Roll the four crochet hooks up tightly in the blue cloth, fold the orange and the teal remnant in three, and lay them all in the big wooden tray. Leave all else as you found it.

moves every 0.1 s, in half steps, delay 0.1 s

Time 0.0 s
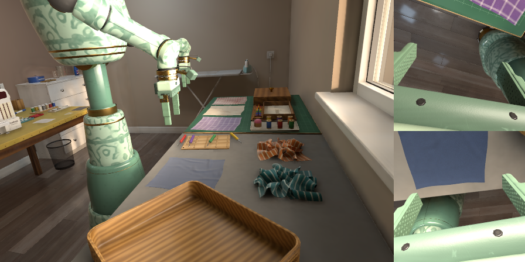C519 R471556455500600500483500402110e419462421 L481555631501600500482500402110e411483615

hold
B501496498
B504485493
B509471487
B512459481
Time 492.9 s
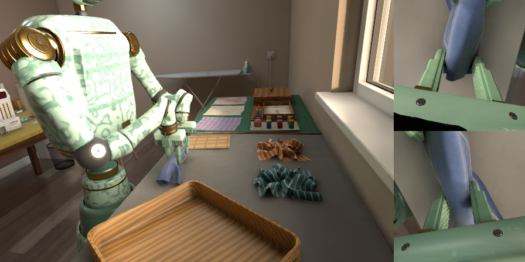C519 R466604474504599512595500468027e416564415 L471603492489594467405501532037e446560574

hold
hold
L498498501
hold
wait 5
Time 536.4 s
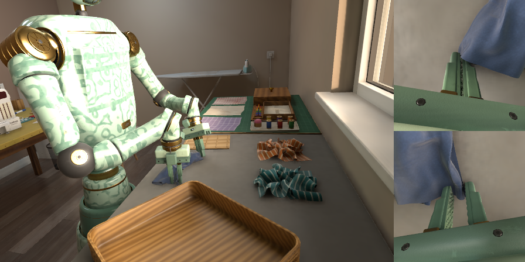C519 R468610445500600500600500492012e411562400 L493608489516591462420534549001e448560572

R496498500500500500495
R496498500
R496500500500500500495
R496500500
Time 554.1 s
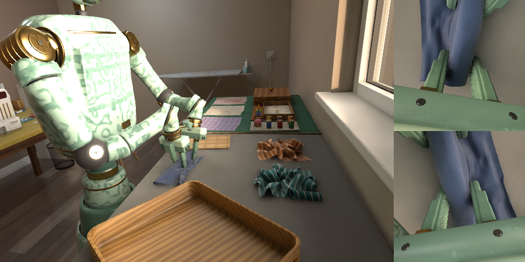C519 R470610475509599514584500445030e413566418 L480609489481594471417500555029e454560567

L500498500500500500503
hold
hold
L498500501500500500497
hold
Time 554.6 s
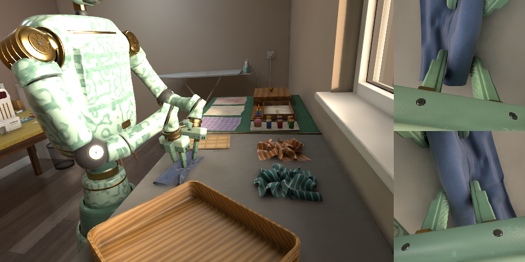C519 R470610475509599514584500445030e413566418 L480609489481594471417500555032e454560567

hold
hold
hold
hold
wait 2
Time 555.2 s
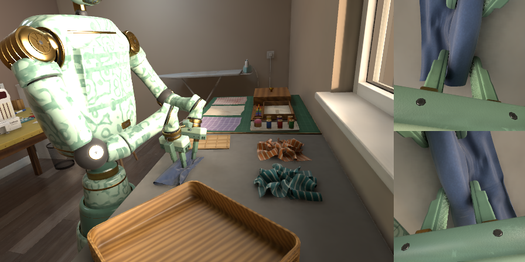C519 R470610475509599514584500445030e413566418 L480609489481594471417500555029e454560568

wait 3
R500500500500500500497 L500500500500500500497
hold
L499500498500500500497
hold
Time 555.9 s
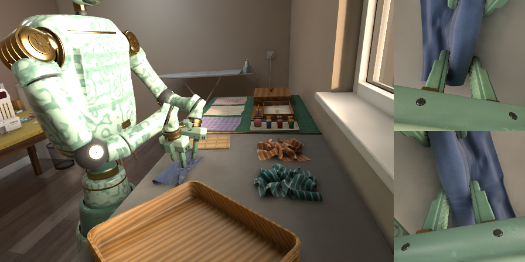C519 R470610476509599514584500445029e413566418 L480609489481594471417500555027e454559567

R500500500500500500497
hold
L498500501
R500500500
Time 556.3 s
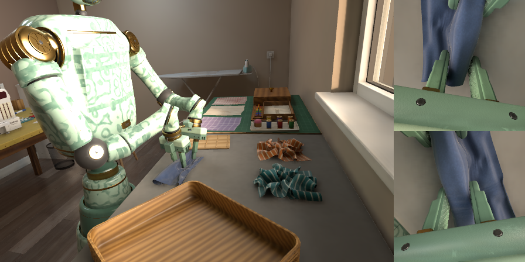C519 R470610475509599514584500445028e413566418 L480609489481594471417500555026e454560567

hold
hold
hold
hold
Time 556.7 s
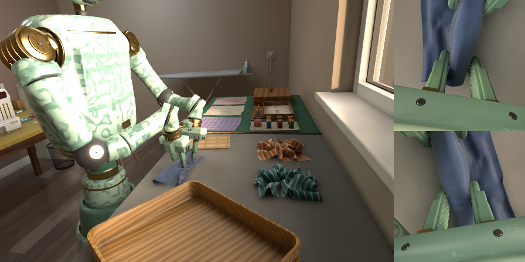C519 R470609476509599514584500446028e413566418 L480609489481594471417500555026e454560567

hold
hold
hold
hold
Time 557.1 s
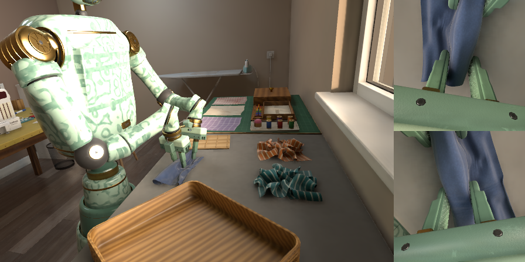C519 R470610476509599514584500446028e413566418 L480609489481594471417500555026e454560567

hold
hold
hold
hold
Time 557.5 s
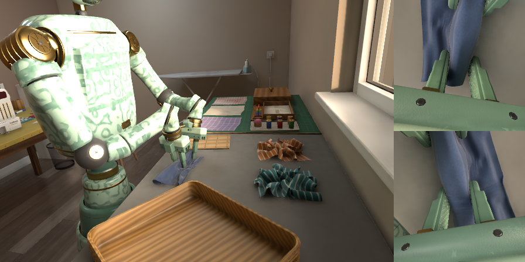C519 R470610476509599514584500446028e413566418 L480609489481594471417500555026e454560567

hold
hold
hold
hold
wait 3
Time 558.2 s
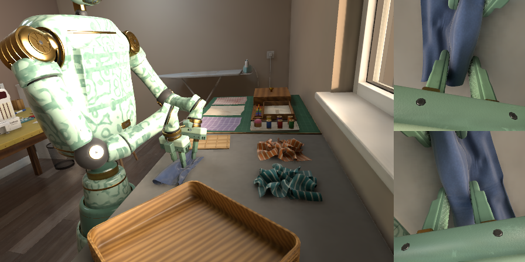C519 R470610476509599514584500446028e413566418 L480609489481594471417500555026e454560567

hold
hold
hold
hold
